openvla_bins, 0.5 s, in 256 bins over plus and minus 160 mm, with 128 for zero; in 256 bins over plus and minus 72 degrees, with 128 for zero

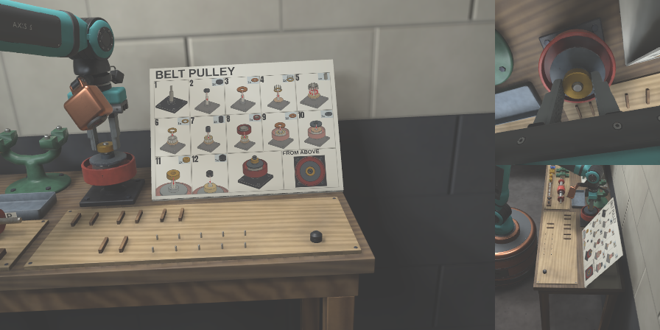R -312 -46 1004, 5 93 36, 100 -3 -6, 36. Camera 418, -5 -93 -36

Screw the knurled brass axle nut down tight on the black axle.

128 130 129 128 127 128 119
